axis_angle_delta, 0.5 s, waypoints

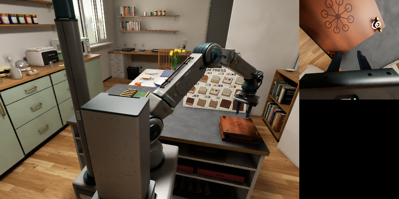R 493 -453 85, 1 2 -100, 50 87 3, 43. Base. Camera -454 -163 560, 88 24 -42, 26 -96 -1

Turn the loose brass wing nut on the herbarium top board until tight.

position: -0.4 -3.1 -0.1; rotation: -0.07 -0.99 0.08 0.5
base: 0.0 0.0 0.0
